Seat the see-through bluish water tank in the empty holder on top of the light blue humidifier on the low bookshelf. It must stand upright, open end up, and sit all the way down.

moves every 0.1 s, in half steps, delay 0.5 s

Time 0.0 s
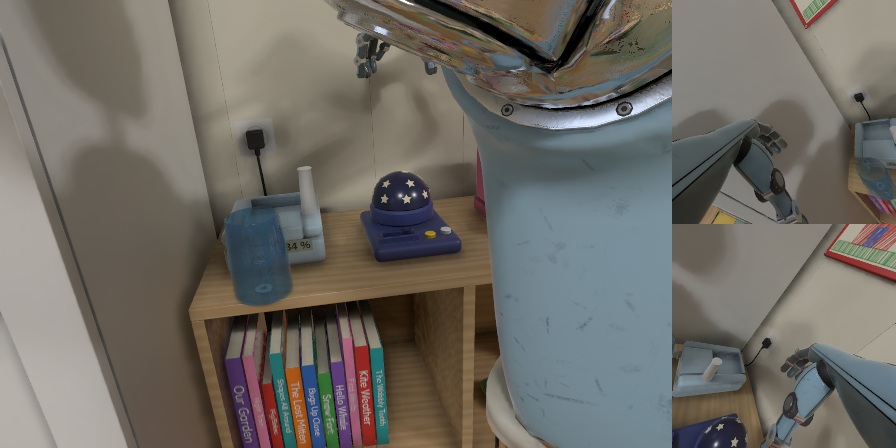C521 R525510452500600500424500565108t516523626i525655627m507655627r489656622l472656603e624491422 L458478363500600500576500435108t516477626i525345627m506345627r489344622l472344603e444451278

hold
Re498510503
Re489528512
Re482542514
Re475548517
Re474548516
Re469548515
R496500495e469544515
R483502485502496501500e477522511
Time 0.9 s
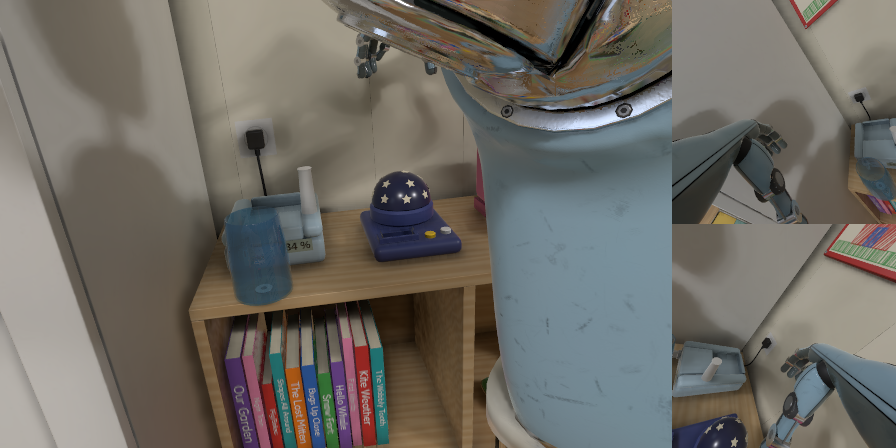C521 R525510452500600500424500565108t516523626i525655627m507655627r489656622l472656603e623494423 L458478363500600500576500435108t516477626i525345627m506345627r489344622l472344603e444452278

R467506474503492502500
R449512458502490504500
R434518445503488507500
R425524440503486507500
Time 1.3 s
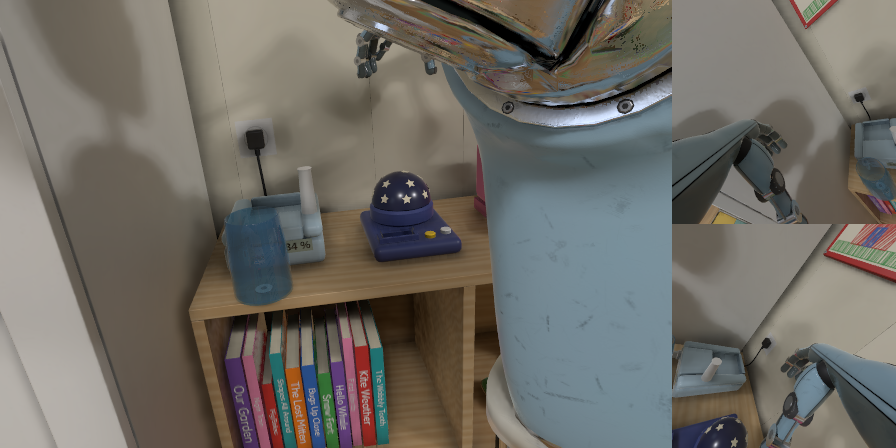C521 R525510452500600500424500565108t516523626i525655627m507655627r489656622l472656603e618505426 L458478363500600500576500435108t516477626i525345627m506345627r489344622l472344603e444451278

R423530436503486507500e447504526
R421532435503486507500e431520527
R419534434503486507500e422534525
R421538435503486510500e418546514
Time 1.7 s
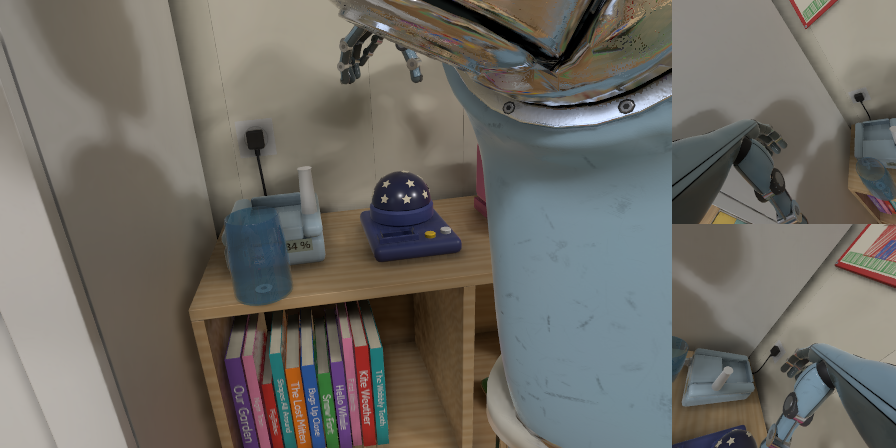C521 R516513445498600502420497560108t516523626i525655627m507655627r489656622l472656603e613506429 L458478363500600500576500435108t516477626i525345627m506345627r489344622l472344603e444451278

R423542436503486510500
R424544438503486507500
R424546438503486507500
R425548440503488507500
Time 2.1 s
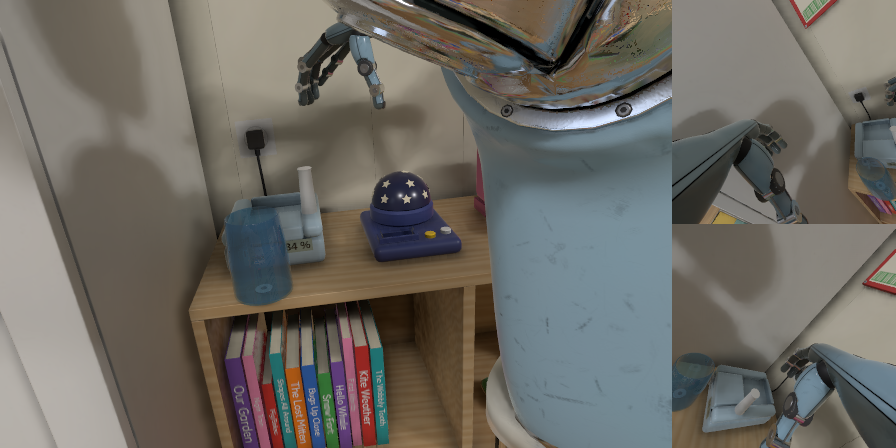C521 R498519431494600504415493552108t516523626i525655627m507655627r489656622l472656603e601507435 L458478363500600500576500435108t516477626i525345627m506345627r489344622l472344603e444451278

R433550446503488507500
R444548454501490506500
R457542464
R472534477500498503500
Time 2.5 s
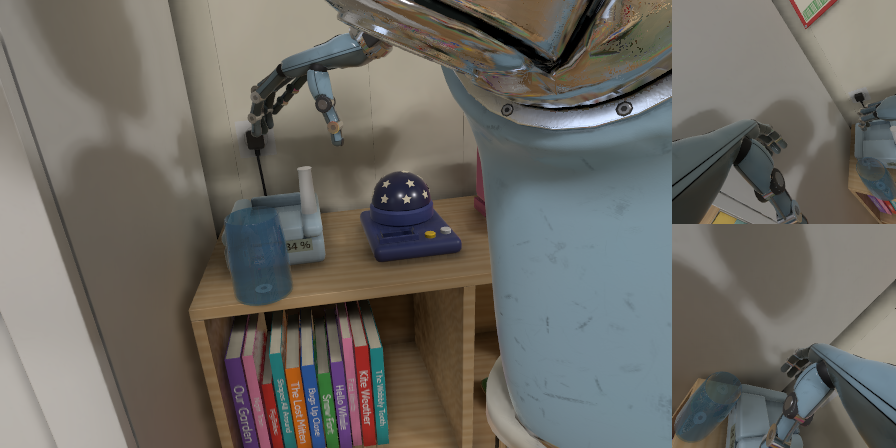C521 R480529417488599506410487542108t516523626i525655627m507655627r489656622l472656603e581517437 L458478363500600500576500435108t516477626i525345627m506345627r489344622l472344603e444451278

R485522487
R495510494
R498504499
hold
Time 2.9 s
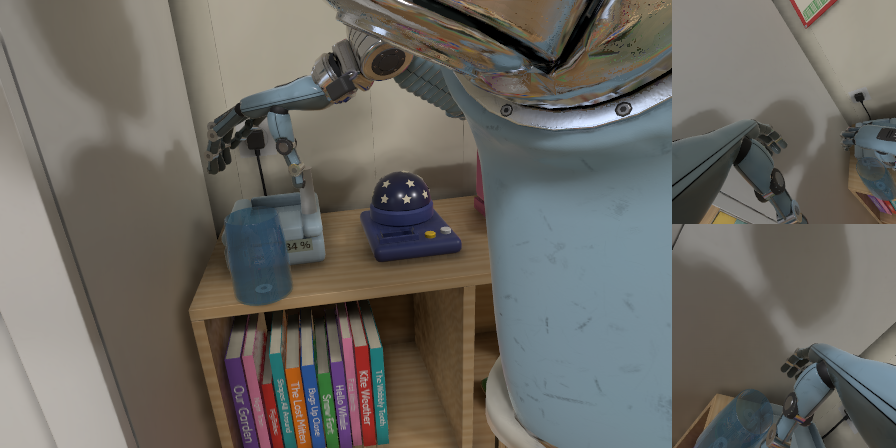C521 R466539406485599506408483535108t516523626i525655627m507655627r489656622l472656603e567528433 L458478363500600500576500435108t516477626i525345627m506345627r489344622l472344603e444451278

hold
R501512498
R501528498t500505500i500495500m500495500r500495500l500497502
R500544500
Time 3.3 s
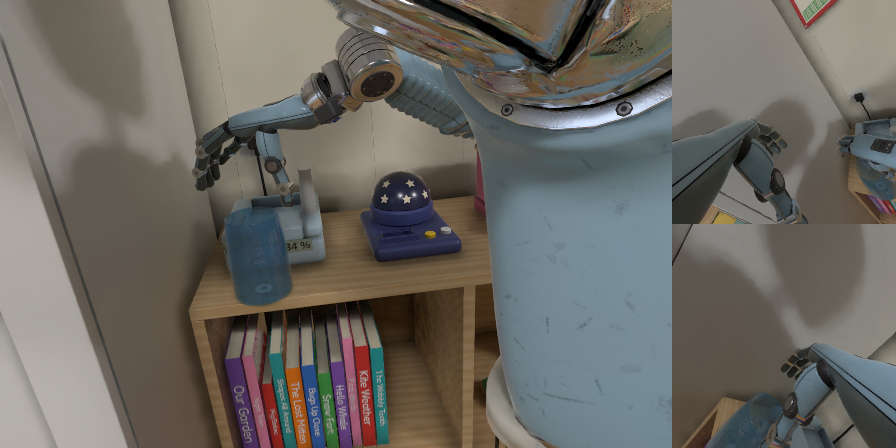C521 R463543404484598506408482535108t516523626i525655627m507655627r489656622l472656603e563533430 L458478363500600500576500435108t516477626i525345627m506345627r489344622l472344603e444451278

R502554501t500505500i500495500m500495500r500495500l500497502
R501552498t500504502i500495500m500495500r500495500l500493501
R501546498t500504502i500495500m500495500r500495500
R500536500t500505500i500495500m500495500r500495500l500495500e512510494
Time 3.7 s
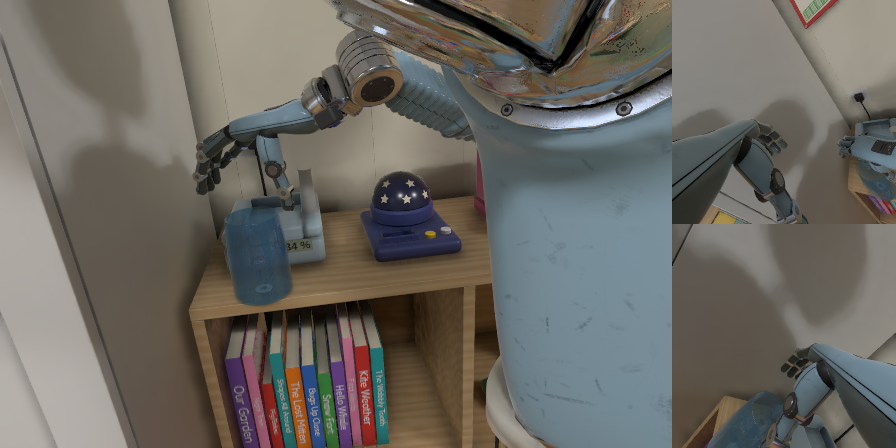C521 R463546404484598506408483535108t516523626i525655627m507655627r489656622l472656603e564534430 L458478363500600500576500435108t516477626i525345627m506345627r489344622l472344603e444451278

R500524500t500506499i500495500m500495500r500495500l500496499
Ri500495500m500495500r500495500l500495500
R501502498i500495500m500495500r500495500l500495500
Rt500504499i500495500m500495500r500495500l500495500
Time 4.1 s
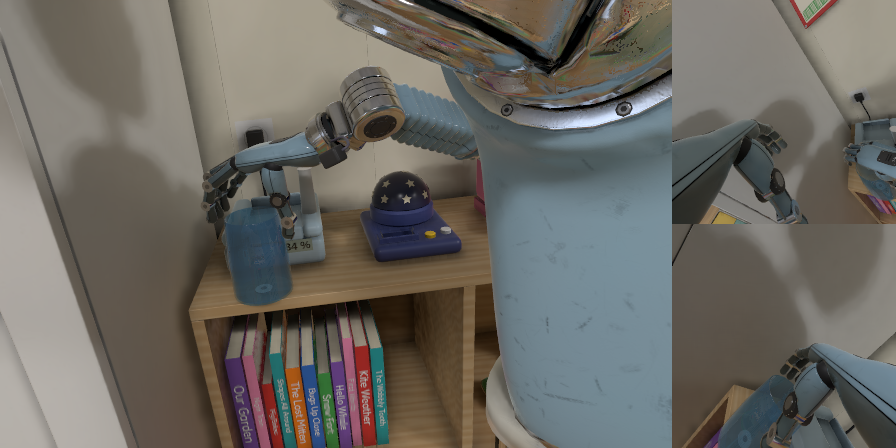C521 R463557404484598506408482535101t516529628i525647627m506648627r489648622l472648607e568539426 L458478363500600500576500435108t516477626i525345627m506345627r489344622l472344603e444451278

Rt500498499i500495500m500499500r500495500l500496500
Rt499500500i500499500r500495500l500499500
Rt500506501i500496501m500497500r500499500
Rt500513502i500492501m500495500r500498500
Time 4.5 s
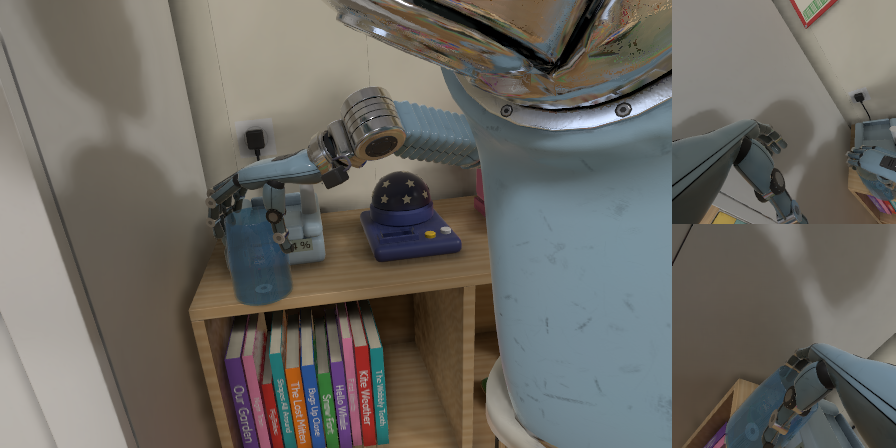C521 R463561404484598506408482535090t516534627i525641627m506641627r489642622l472641606e570541425 L458478363500600500576500435108t516477626i525345627m506345627r489344622l472344603e444452278

Rt500514502i499491501m500494500
R502498501t500514502i499489501m500492501r500497501l500499500
R503484500m500491501l500498500
R506466499i499488501
R510442503
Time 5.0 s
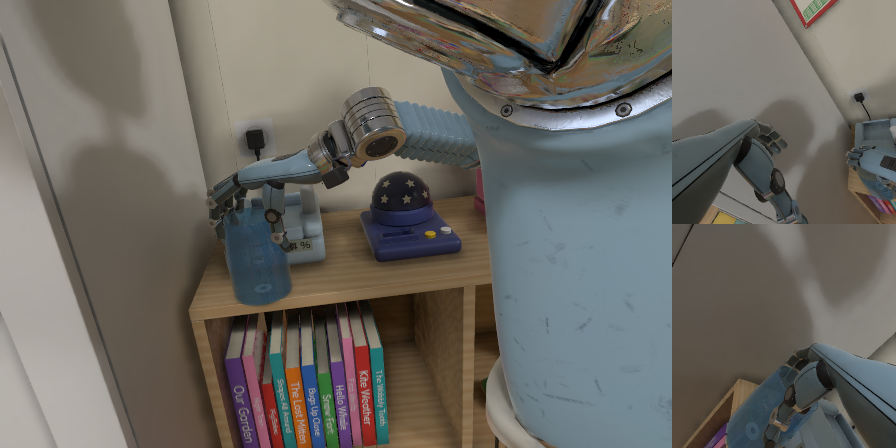C521 R463561404484598506408482535088t516535627i525637627m506641627r489637622l472637606e570541425 L458478363500600500576500435108t516477626i525345627m506345627r489344622l472344603e444451278

R516422505
R519410509
R518404513e485438531
R517400517
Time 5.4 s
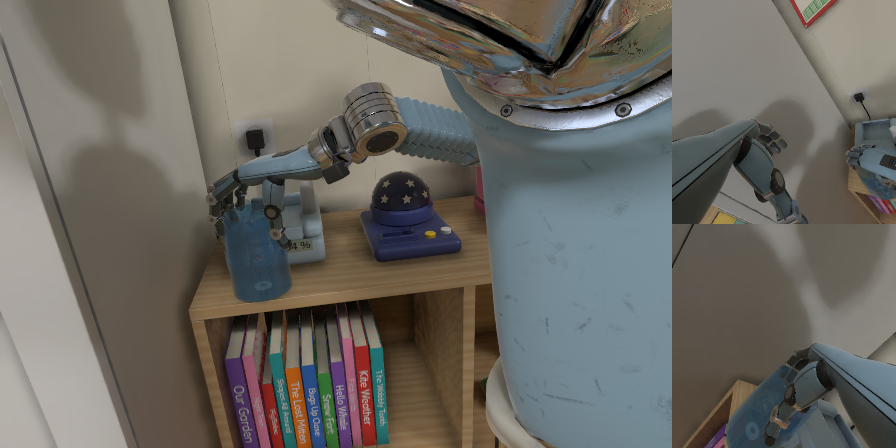C521 R464559404483598506408482535085t516538628i525637627m506641627r489637623l472636607e570541426 L458478363500600500576500435108t516477626i525345627m506345627r489344622l472344603e444452278

R517400525
R515404533
R514406542
R511414553
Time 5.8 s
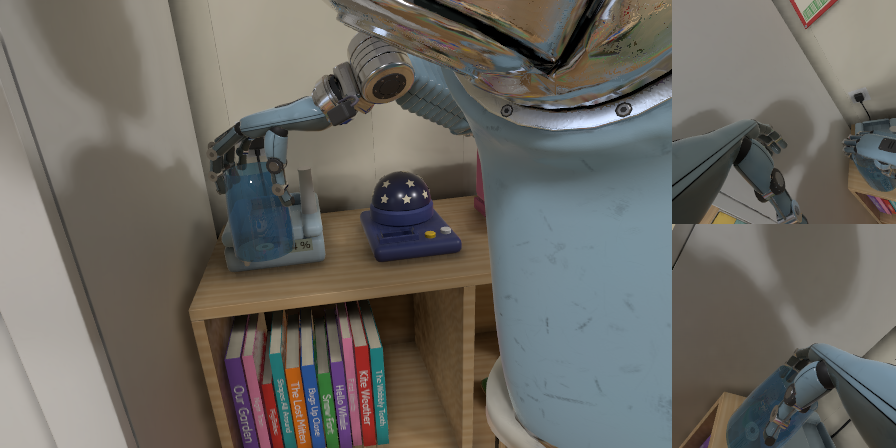C521 R467542405483598506408482535084t516538628i525637627m506641627r489637623l472635607e568533430 L458478363500600500576500435108t516477626i525345627m506345627r489344622l472344603e444452278

R509422563
R504440577
R500460589
R495492592
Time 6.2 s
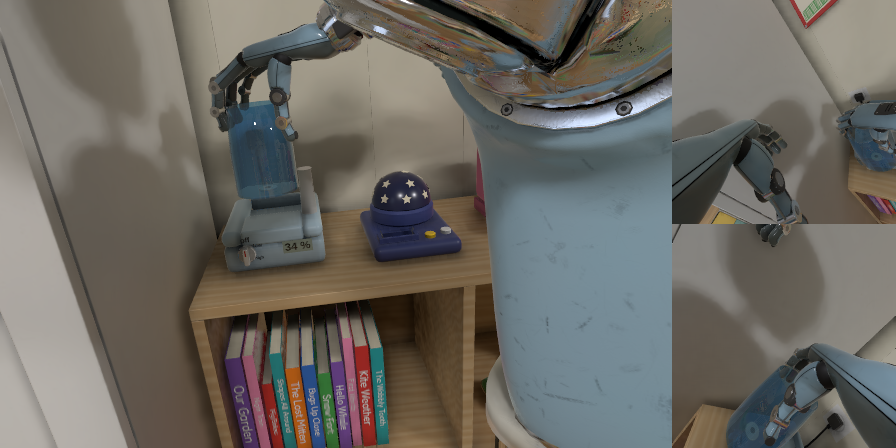C521 R470520412484598506408483535084t516538628i525637627m506641627r489637623l472635607e566519437 L458478363500600500576500435108t516477626i525345627m506345627r489344622l472344603e444451278

R489522591
R484548580
R483570567
R484582550
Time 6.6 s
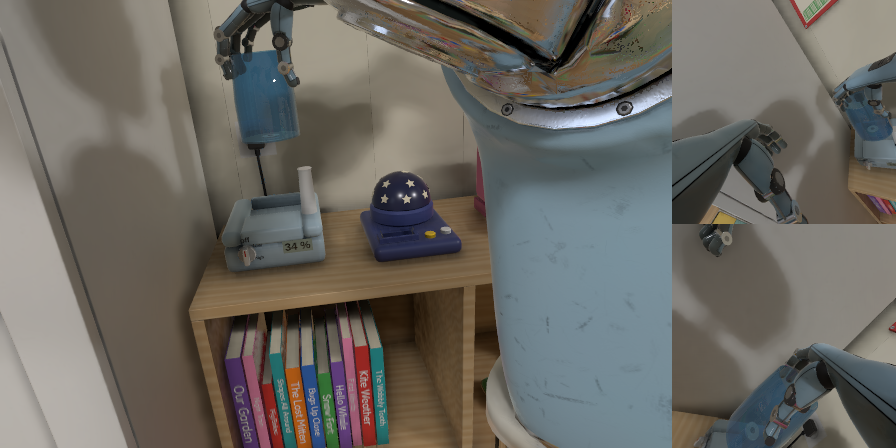C521 R472505427484599506408483534084t516538628i525637627m506641627r489637623l472635607e570508440 L458478363500600500576500435108t516477626i525345627m506345627r489344622l472344603e444451278

R484584535
R485580521
R487572511
R489560505
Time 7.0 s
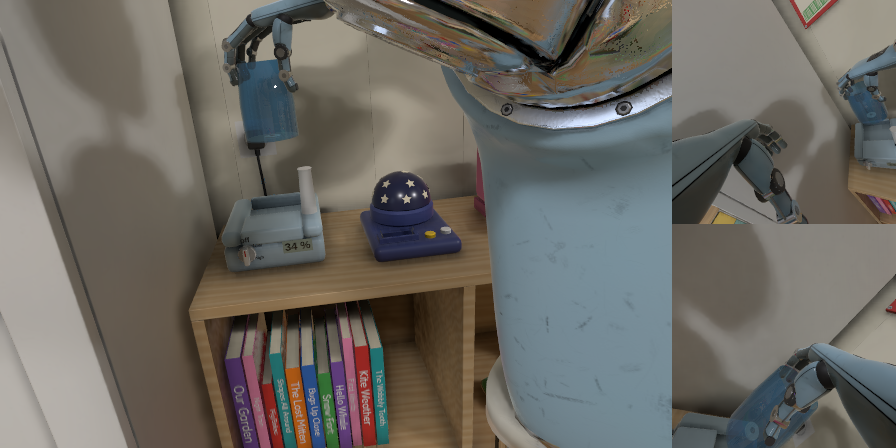C521 R469511446484599505408483534084t516538628i525637627m506641627r489637623l472635607e575510439 L458478363500600500576500435108t516477626i525345627m506345627r489344622l472344603e444451278

R493548503
R494534501
R498524499
R498514499
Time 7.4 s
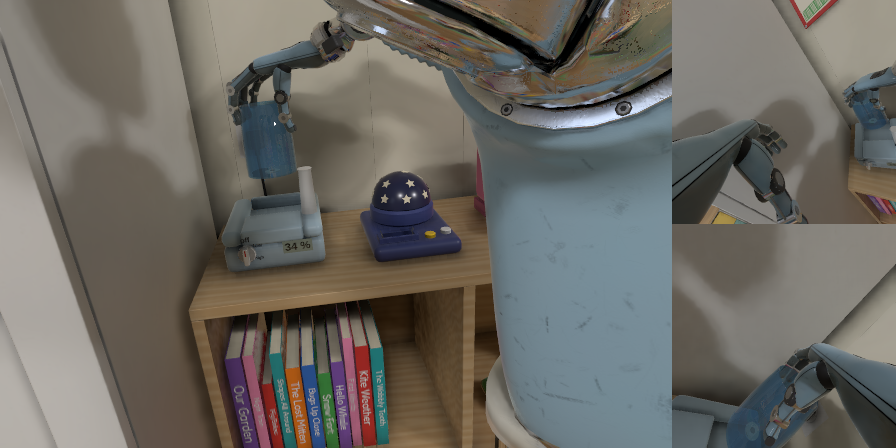C521 R466529453484598506408483535084t516538628i525637627m506641627r489637623l472635607e577519436 L458478363500600500576500435108t516477626i525345627m506345627r489344622l472344603e444451278

R500506497
R501502498
hold
hold
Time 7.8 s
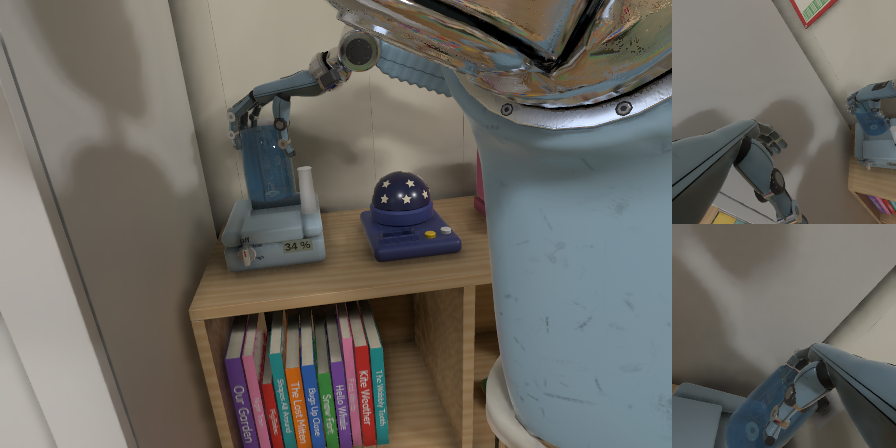C521 R464538454484598506408482535084t516538628i525637627m506641627r489637623l472635607e577525434 L458478363500600500576500435108t516477626i525345627m506345627r489344622l472344603e444451278

R500500500
R502504501
R502508501
R502510501
R502510501
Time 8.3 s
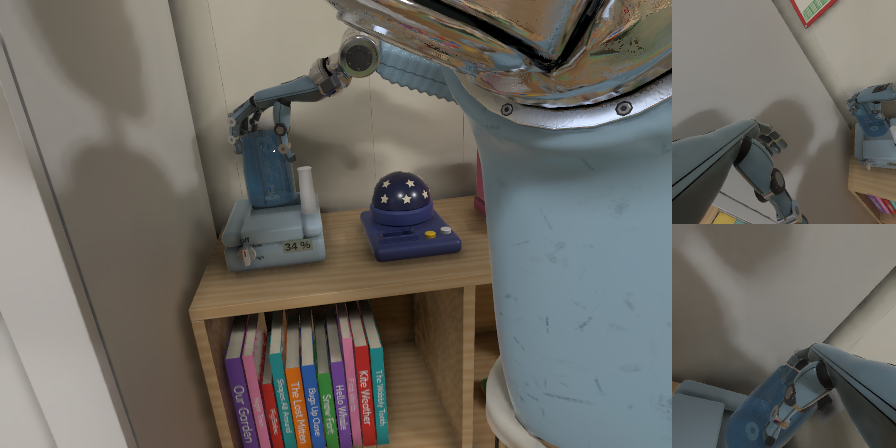C521 R464540454483598506408482535084t516538628i525637627m506641627r489637623l472635607e577526434 L458478363500600500576500435108t516477626i525345627m506345627r489344622l472344603e444451278

R501510498
R501510498
R500508500
R500510500
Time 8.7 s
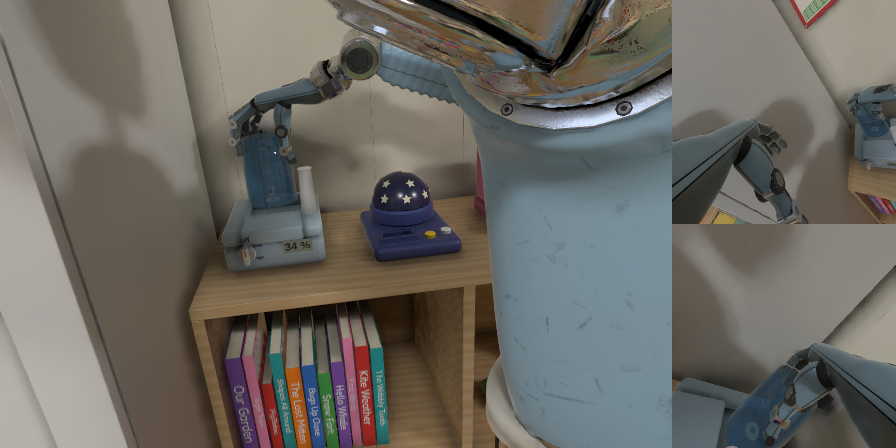C521 R464541455484598506408482535084t516538628i525637627m506641627r489637623l472635607e578527433 L458478363500600500576500435108t516477626i525345627m506345627r489344622l472344603e444451278

R501510498
R501510498
R500510500
R500510500
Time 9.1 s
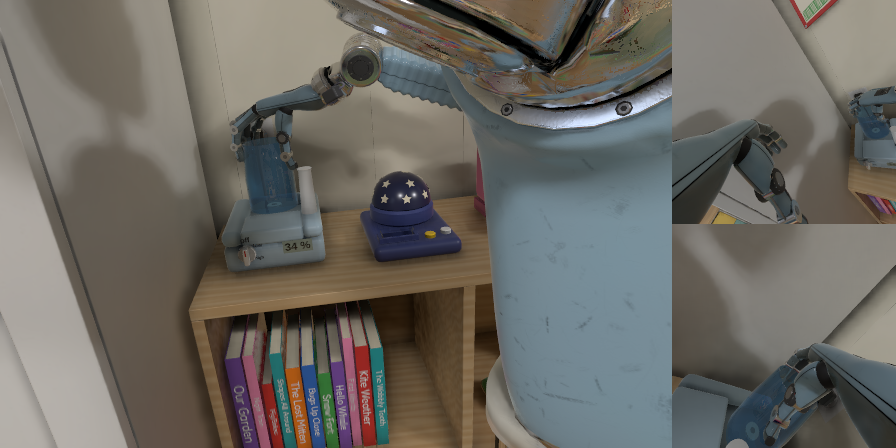C521 R464544454483598506408482535084t516538628i525637627m506641627r489637623l472635607e578528433 L458478363500600500576500435108t516477626i525345627m506345627r489344622l472344603e444451278

R500510500
R500510500
R501510498
R501510498
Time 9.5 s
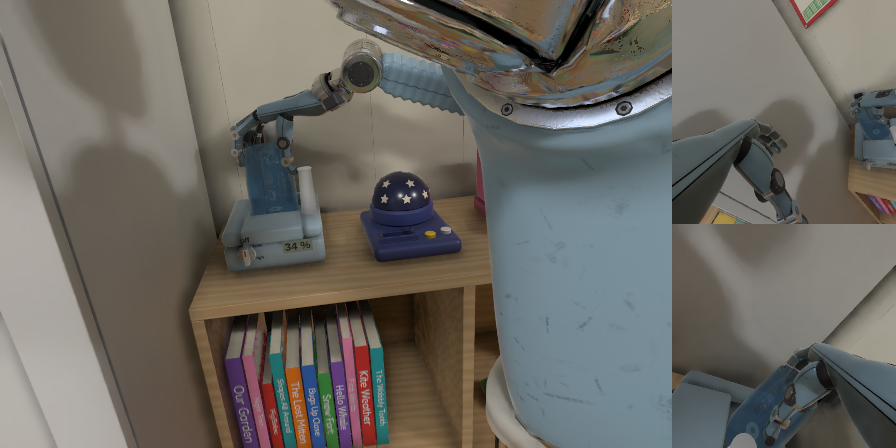C521 R464546454484598506408482535084t516538628i525637627m506641627r489637623l472635607e579529432 L458478363500600500576500435108t516477626i525345627m506345627r489344622l472344603e444451278

R501514498
R500500500500500500500
hold
hold
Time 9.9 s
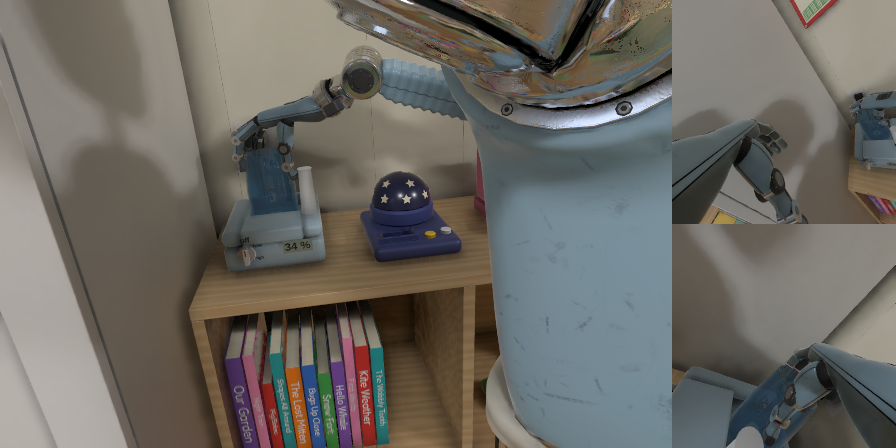C521 R464549455483598506408482535085t516538628i525637627m506641627r489637623l472635607e579530432 L458478363500600500576500435108t516477626i525345627m506345627r489344622l472344603e444451278

hold
hold
hold
R500500500498500499500t500510501i499489501m501492500
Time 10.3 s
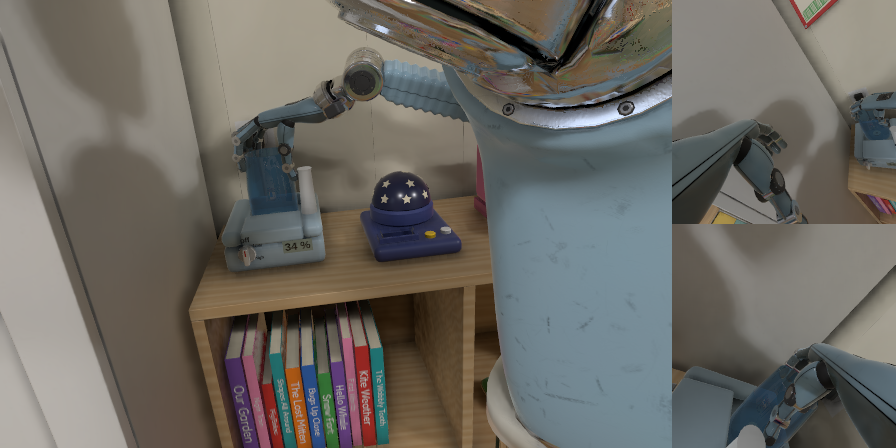C521 R464549455483598507408481535085t516538628i525637627m506641627r489637623l472635607e579531431 L458478363500600500576500435108t516477626i525345627m506345627r489344622l472344603e444451278

Rt500504501i500495501m500496501r500499500
Rt500500501i500501500m500501500r500501500
Rt500499502i500503500m500503500r500503500l500503500
Rt500497500i500504500m500504500r500504500l500504500
Rl500504500
Rt500497498i500506500m500503500r500507500l500508500
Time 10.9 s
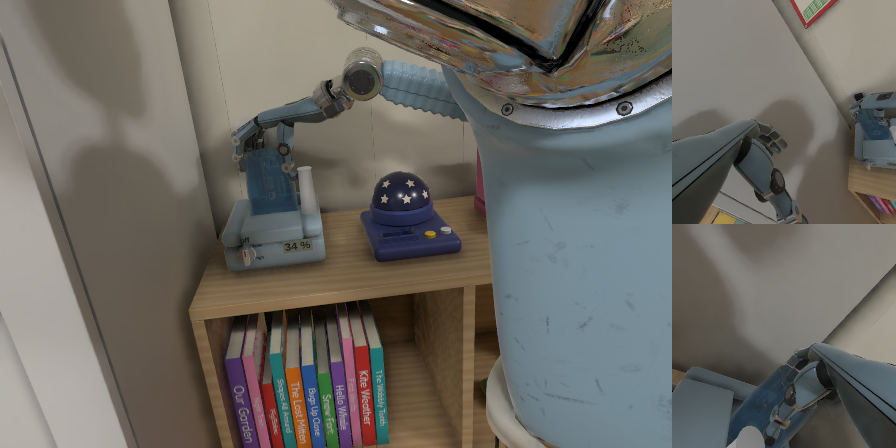C521 R464549455483598506408482535085t516538628i525637627m506641627r489637623l472635607e579531431 L458478363500600500576500435108t516477626i525345627m506345627r489344622l472344603e444451278

Rt500498500l501508501
Rt500498501i500504500m500502500r500505500l500508500
R501488498t500493499i500507500m500506500r500507500l500506499
R501472498l500503500
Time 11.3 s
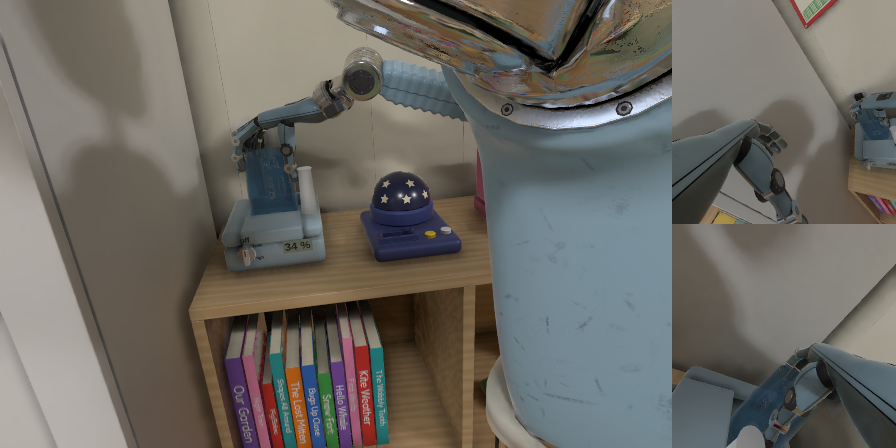C521 R464549455483598506408482535091t516535629i525641628m506644627r488641623l472639606e579531431 L458478363500600500576500435108t516477626i525345627m506345627r489344622l472344603e444451278

R500450500l501500501
R500428500l500501499
R510416493l500502498
R523414482
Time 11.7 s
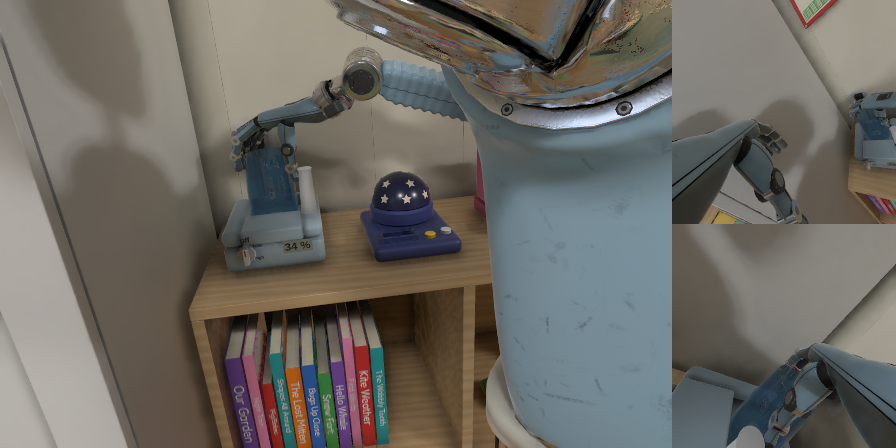C521 R464549455483598506408482535098t516532629i525647628m506647628r488648623l472650606e579531432 L458478363500600500576500435108t516477626i525345627m506345627r489344622l472344603e444451278

R538428468
R552450456
R551472458
R538488468
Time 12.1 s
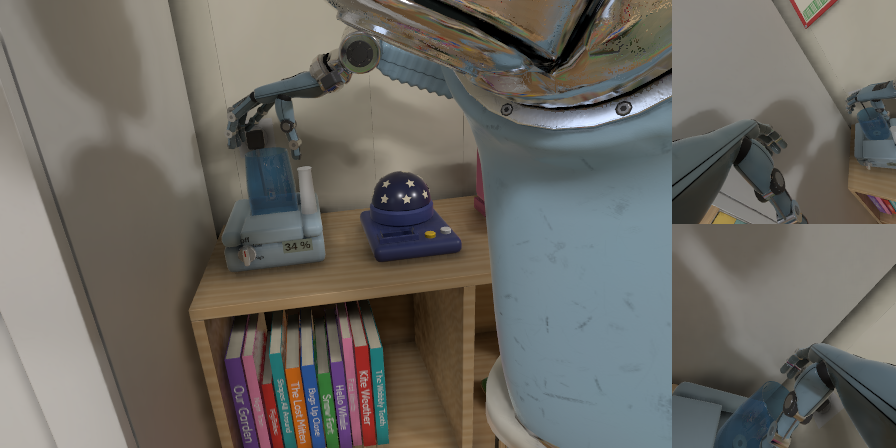C521 R464536454483598506408482535108t516527627i525652628m506652628r488653623l473651607e578526434 L458478363500600500576500435108t516477626i525345627m506345627r489344622l472344603e444451278

R520496483
R507500493
hold
hold
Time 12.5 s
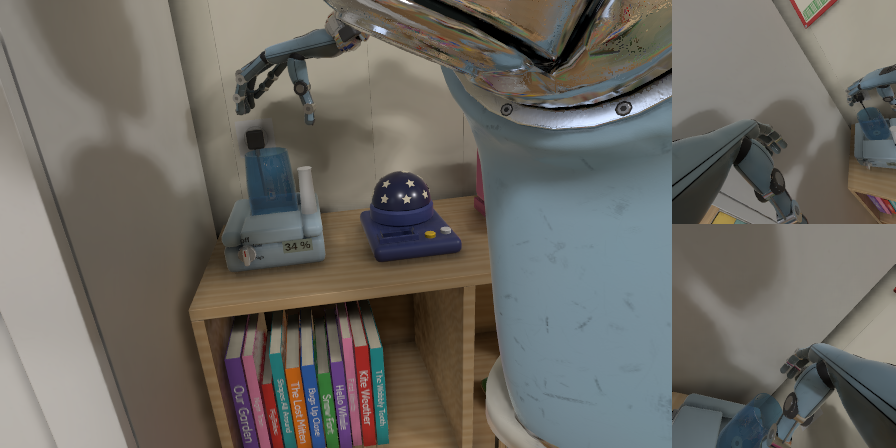C521 R473522447483598507408481535108t516526627i525652628m506652628r488653623l473651607e582518436 L458478363500600500576500435108t516477626i525345627m506345627r489344622l472344603e444451278

hold
hold
hold
hold
